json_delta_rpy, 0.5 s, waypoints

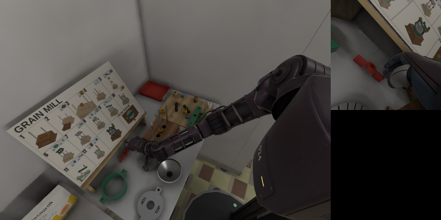R 556 -132 31, 41 -14 -90, 89 -17 43, 13, tips 17 51 96, 18 77 105, 3 77 105, -8 32 50, -18 32 45. Base. Camera 262 182 742, 22 -63 -74, -96 -29 -4

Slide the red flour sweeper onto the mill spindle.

{"arm": {"position": {"x": 5.9, "y": -6.4, "z": -8.8}, "rotation": {"roll": -0.6, "pitch": -0.6, "yaw": -0.7}, "grip": 0.15, "thumb": {"thumb_x": 0.0, "thumb_y": 0.1, "thumb_z": 0.0}, "middle": {"middle_x": 0.0, "middle_y": 0.1, "middle_z": 0.0}, "ring": {"ring_x": -0.1, "ring_y": 0.1, "ring_z": -0.3}, "little": {"little_x": 0.3, "little_y": 0.0, "little_z": 0.0}}, "base": {"forward": -0.1, "left": 0.0, "turn_left": 0.0}}
